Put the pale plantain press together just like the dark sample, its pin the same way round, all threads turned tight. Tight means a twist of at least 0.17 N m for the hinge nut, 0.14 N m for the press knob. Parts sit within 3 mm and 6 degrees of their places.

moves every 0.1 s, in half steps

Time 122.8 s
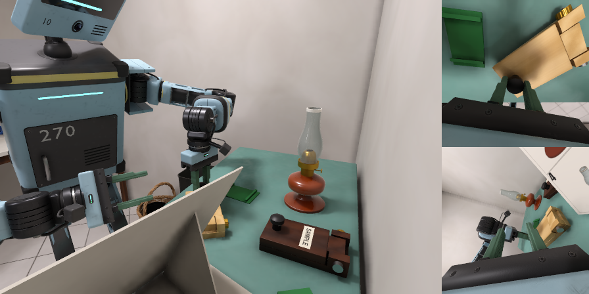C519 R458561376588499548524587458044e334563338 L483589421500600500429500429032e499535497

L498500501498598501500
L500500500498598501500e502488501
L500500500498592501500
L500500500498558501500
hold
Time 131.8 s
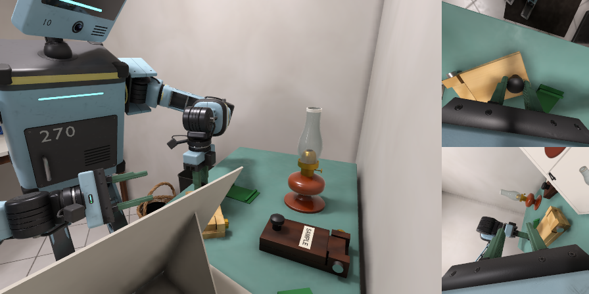C519 R458561376588499548524587458044e334563337 L483589421500600500540500591032e497544497

hold
L500500500500508500500
L500502500500548500500
L500502500500592500500
L500502500500612500500e504484501
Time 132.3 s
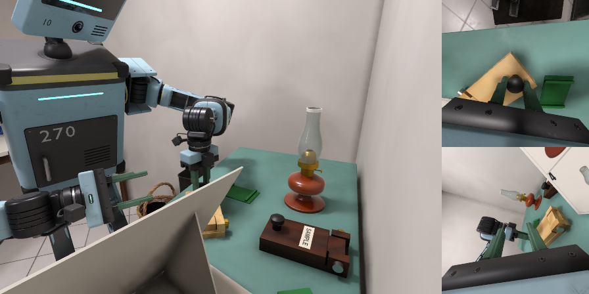C519 R458561376588499548524587458044e334563337 L483589421500600500577500564031e497543497

L500502500500614500500
L500502500500616500500
L500502500500616500500
L500502500500616500500e504486501
L500502500500616500500
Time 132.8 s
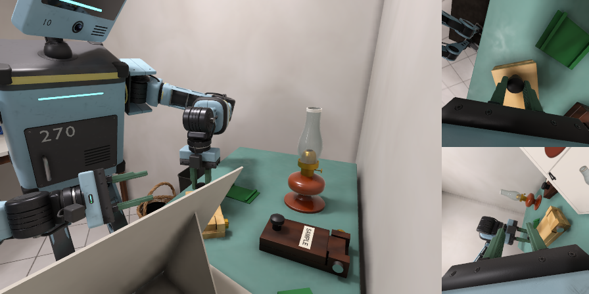C519 R458561376588499548524587458044e334563337 L483589421500600500593500463031e498539497

L500502500498616501500
L500502500498614501500
L500502500500614500500e502486501
L500502500500616500500
L500502500498616501500
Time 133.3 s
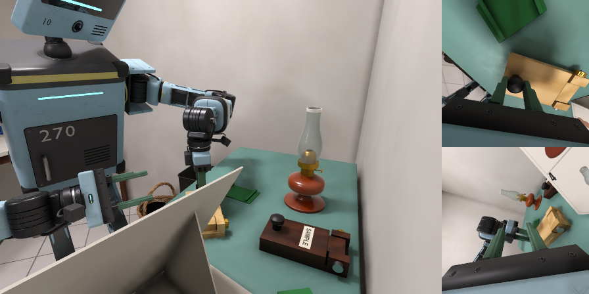C519 R458561376588499548524587458044e334563338 L483589421500600500511500401031e498536497

L500502500498616501500
L500502500498616501500
L500502500498616501500e502488501
L500502500498616501500
L500502500498616501500
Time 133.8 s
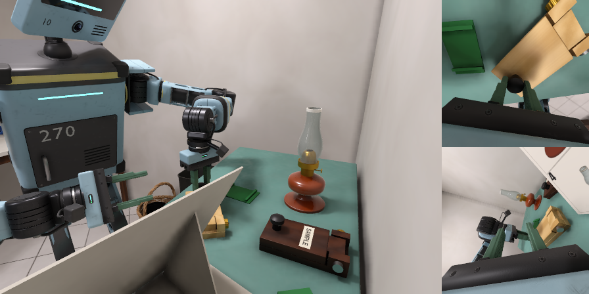C519 R458561376588499548524587458044e334563338 L483589421500600500417500444031e499534497

L500502500498614501500
L500502500498608501500e503490503
L500502500498568501500
hold
L500502500499504502500
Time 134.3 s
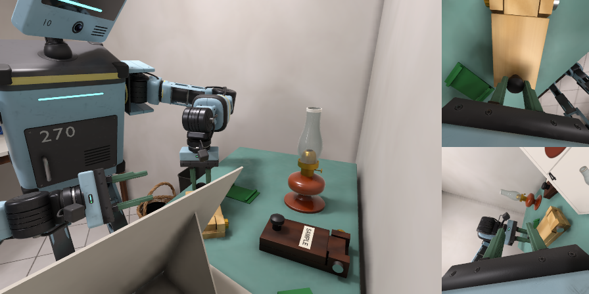C519 R458561376588499548524587458044e334563337 L483589421501600500400501502031e499532497

hold
hold
L500502500499500502511
hold
hold
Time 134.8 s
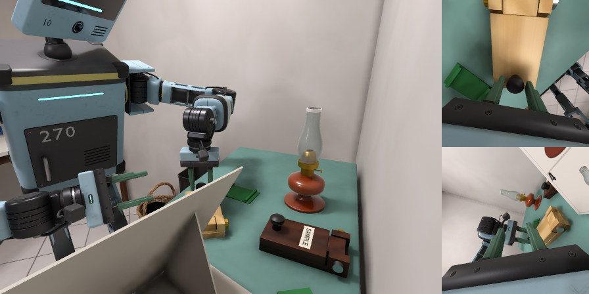C519 R458561376588499548524587458044e334563337 L483589421500600500400500503042e499533497

L500500500500498500500
L500500500500492500500
L499500498500454500500
L499498498500414500500
L500498500500396500500
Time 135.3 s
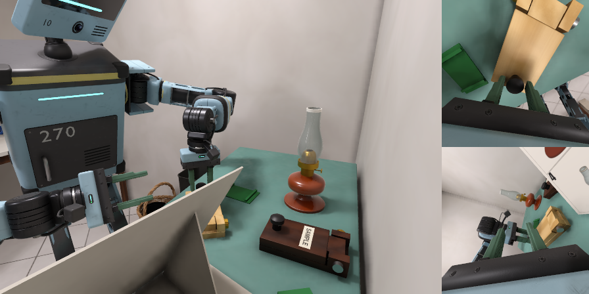C519 R458561376588499548524587458044e334563337 L483589421500600499408500461042e499534497

L500500500500392500500
L500502500500390500500e498504501
L500500500501392502500
L500500500502392501500
L498502501502392501500
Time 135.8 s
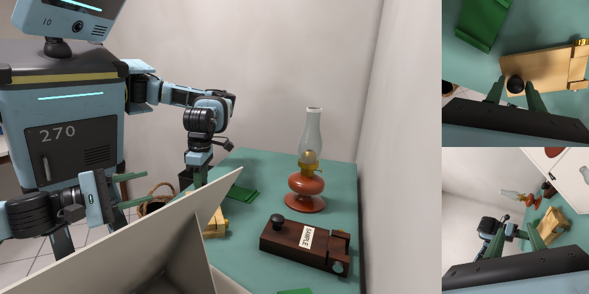C519 R458561376588499548524587458044e334563338 L483589421499600500485500401042e499536498

L500500500500392500500
L500500500500392500500
L500500500502390499500e499504498
L500500500502390499500
L500500500500392500500
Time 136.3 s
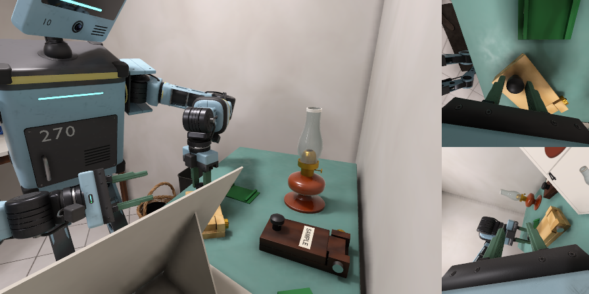C519 R458561376588499548524587458044e334563338 L483589421500600500576500435042e498538497

L500500500500392500500
L500500500500392500500
L499500498500392500500e498506499
L500500500501392502500
L500500500501392502500
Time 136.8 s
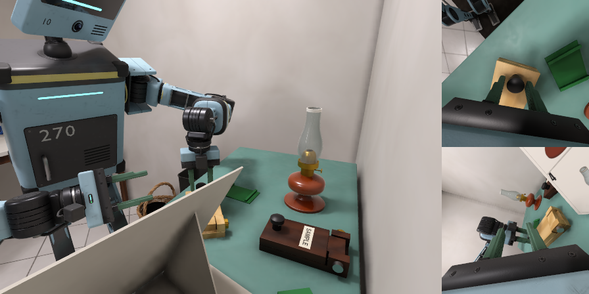C519 R458561376588499548524587458044e334563338 L483589421500600499595500531042e497541497

L500500500500390500500
L500500500500394500500
L500500500500410500500
L500500500500430500460e500504500
L500500500500460500460
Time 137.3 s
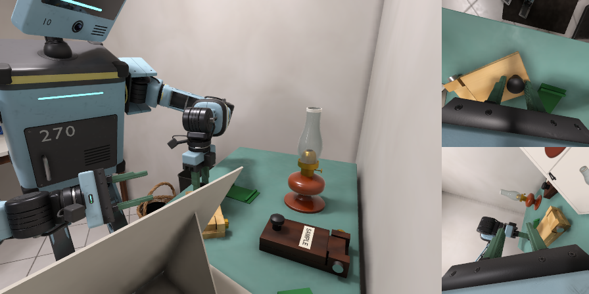C519 R458561376588499548524587458044e334563338 L483589421500600499543500590033e496544497

L500500500500486500462
hold
L500500500500508500500
L500500500500548500500
L500500500500590500500
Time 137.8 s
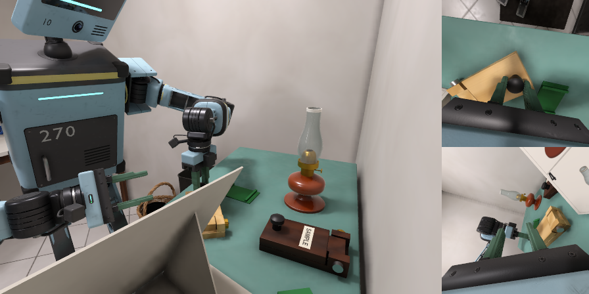C519 R458561376588499548524587458044e334563338 L483589421500600499561500579032e497543497

L500500500500612500500
L500500500500616500500e504484501
L500500500500616500500
L500500500500616500500
L500500500500614500500
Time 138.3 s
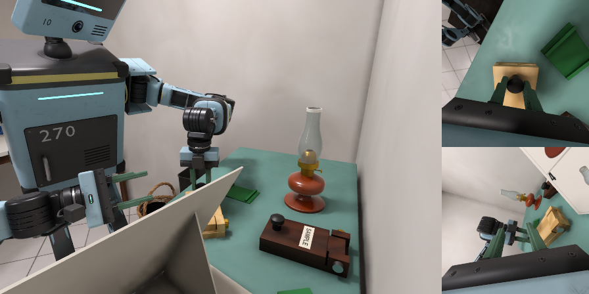C519 R458561376588499548524587458044e334563338 L483589421500600500599500483032e498540497

L500500500500614500500e504486501
L500500500499616498500
L500500500498616501500
L500500500498616501500
L500502500498616499500e502486501
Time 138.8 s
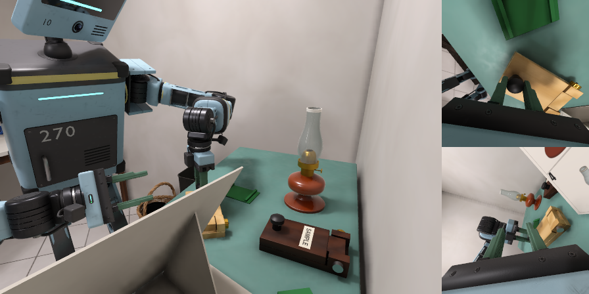C519 R458561376588499548524587458044e334563338 L483589421500600500532500405032e498538497

L500502500499616498500
L500502500498616499500
L500502500498616501500
L500500500498616501500
L500502500498614501500e503488503
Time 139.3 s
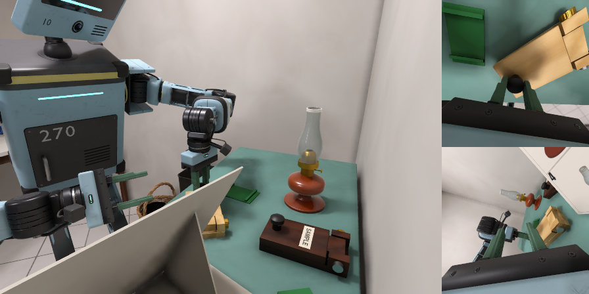C519 R458561376588499548524587458044e334563338 L483589421500600500432500427032e499535497

L500502500498616501500
L500502500498616501500
L500502500498608501500
L500502500498568501500
hold
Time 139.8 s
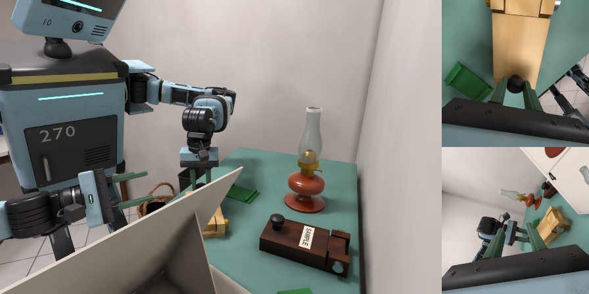C519 R458561376588499548524587458044e334563338 L483589421501600500400501502032e499533497

L500502500499504502500
hold
hold
L500502500499498502511
hold
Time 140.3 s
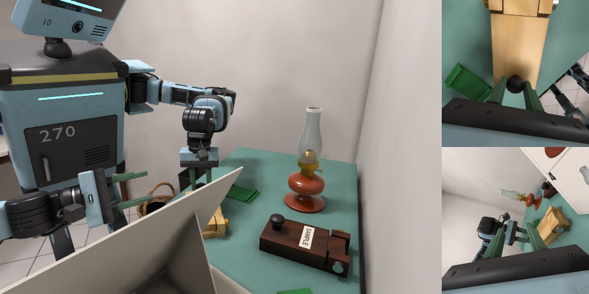C519 R458561376588499548524587458044e334563338 L483589421500600500400500503041e499533497

hold
L500498500
L500498500500492500500
L500500500500454500500
L500500500500414500500e499500498
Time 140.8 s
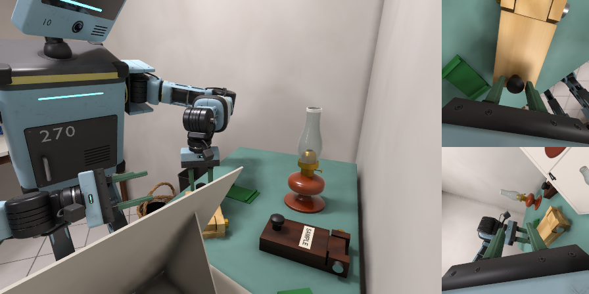C519 R458561376588499548524587458044e334563337 L483589421500600499402500479043e499534498

L500500500502396499500
L500500500502392499500
L498502501501390502500
L500500500500392500500
L500500500500392500500e500504500
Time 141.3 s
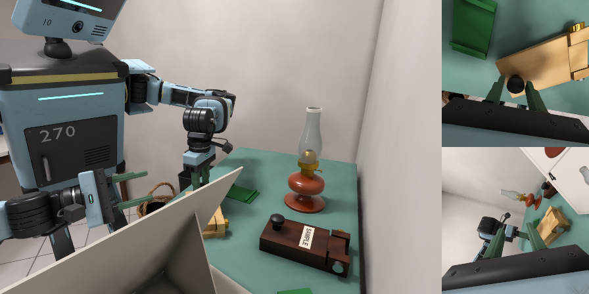C519 R458561376588499548524587458044e334563338 L483589421500600500465500406043e499536498

L499500498500392500500
L500500500500392500500
L500500500500392500500
L500500500502390501500
L500500500501390502500
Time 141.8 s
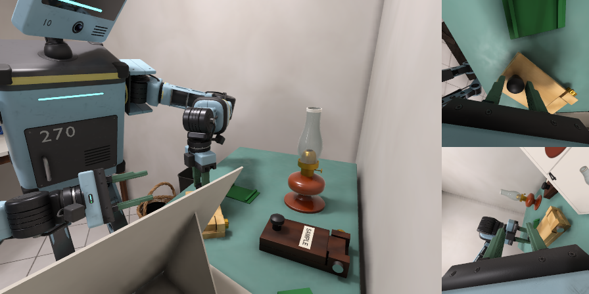C519 R458561376588499548524587458044e334563337 L483589421500600500562500421043e498538497

L500500500500392500500e498504501
L500500500500392500500
L500500500500392500500
L500502500502392501500
L499500498501392502500
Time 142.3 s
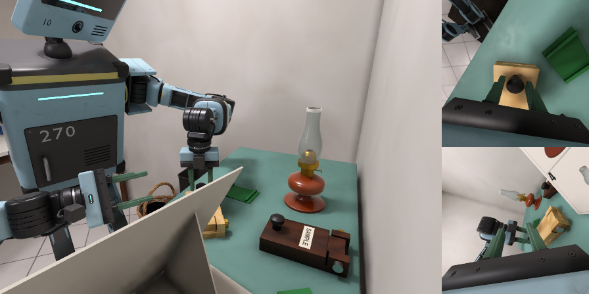C519 R458561376588499548524587458044e334563338 L483589421500600500599500511043e498541497

L500500500500392500500
L500500500500392500500e498504501
L500500500500394500500
L500498500500408500500
L500500500500428500460
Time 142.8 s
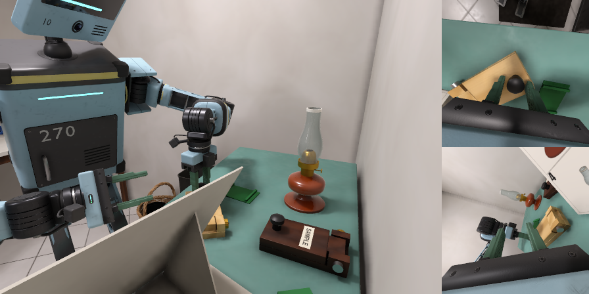C519 R458561376588499548524587458044e334563338 L483589421500600499551500586042e497543497

L500500500500460500460
L500500500500486500464
hold
L500500500500508500500
L500500500500544500500
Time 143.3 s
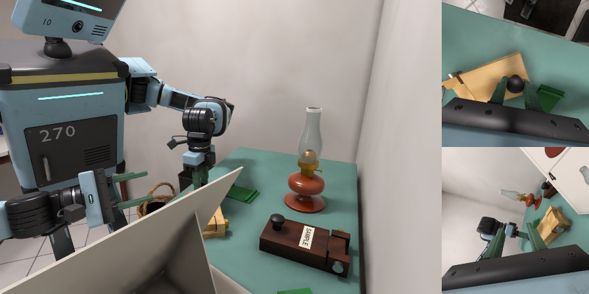C519 R458561376588499548524587458044e334563338 L483589421500600499546500589032e496544497

L500502500500582500500
L500502500500602500500
L500502500500604500500e504484501
L500502500500604500500
L500504500500604500500
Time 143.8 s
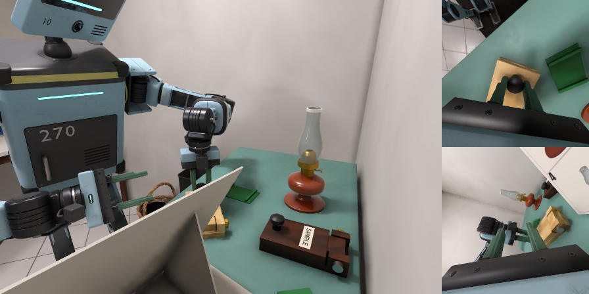C519 R458561376588499548524587458044e334563338 L483589421500600499599500515032e497541497

L500504500500604500500
L500506500500604500500
L500506500500604500500e504488501
L500508500500606500500
L500510500500606500500
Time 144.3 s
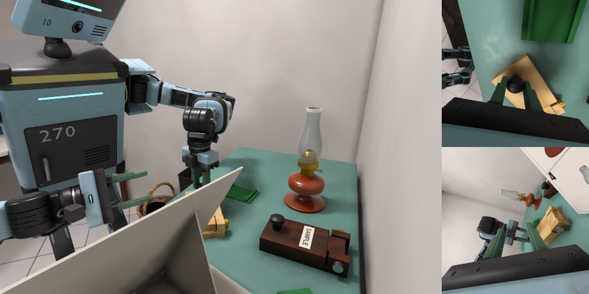C519 R458561376588499548524587458044e334563338 L483589421500600500568500427032e498538497

L500510500498604501500
L500510500498604501500
L500510500500604500500e502490501
L500510500498604499500e502488501
L500510500498602501500
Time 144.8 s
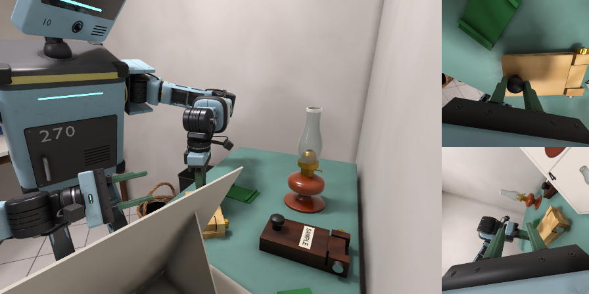C519 R458561376588499548524587458044e334563338 L483589421500600500478500403032e499535497

L500510500498590501500
L500510500498574501500
L500510500498556501500
L500510500498540501500
L500510500500522500500
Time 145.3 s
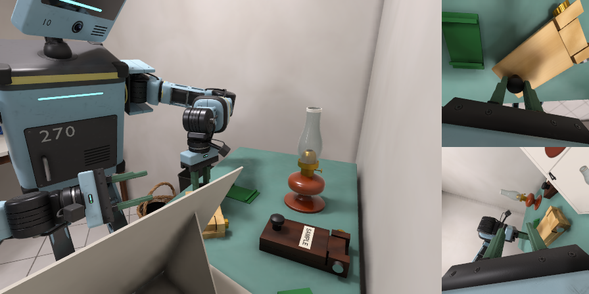C519 R458561376588499548524587458044e334563337 L483589421500600500430500428032e499535497

hold
hold
L502500499
hold
hold
hold
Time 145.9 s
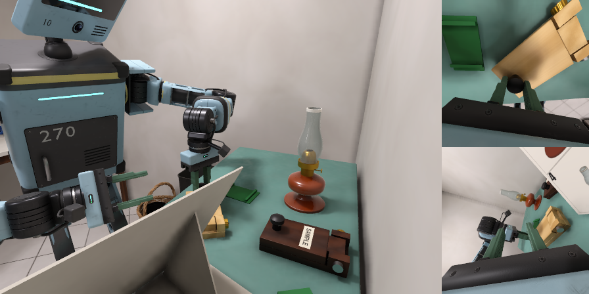C519 R458561376588499548524587458044e334563337 L483589421500600500429500429032e499535497

L499500498500498500533
hold
hold
hold
hold
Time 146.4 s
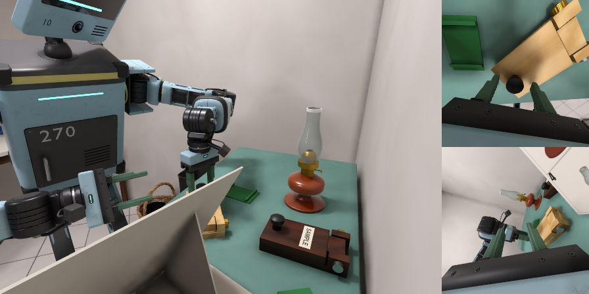C519 R458561376588499548524587458044e334563337 L483589421500600500430500429065e499535497

L499492502500502500500
L499480502
L501460502
L500446500
L500438500
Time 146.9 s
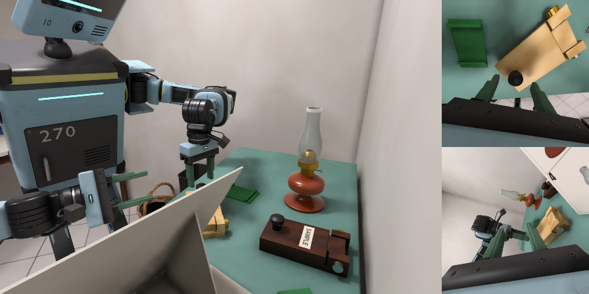C519 R458561376588499548524587458044e334563337 L483581421500600500429500429065e499532497

L500436500
L500444500
L498456501
L500474500
hold
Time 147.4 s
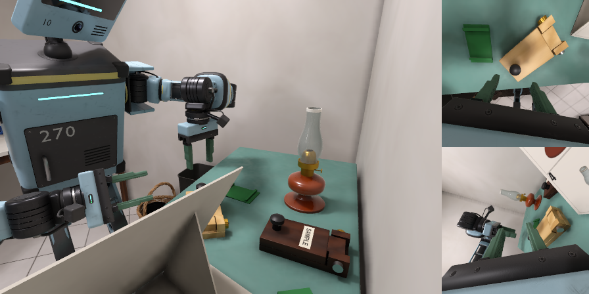C519 R458561376588499548524587458044e334563337 L483568421500600500429500429065e500526496

hold
hold
hold
hold
hold
